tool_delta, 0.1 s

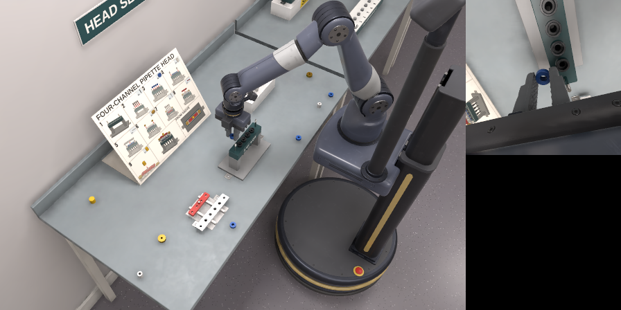R 5 1119 943, 0 100 1, 84 1 -55, 19. Base. Camera 1262, 0 79 61, 100 -1 0

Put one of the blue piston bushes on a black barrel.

R500524491499500500481
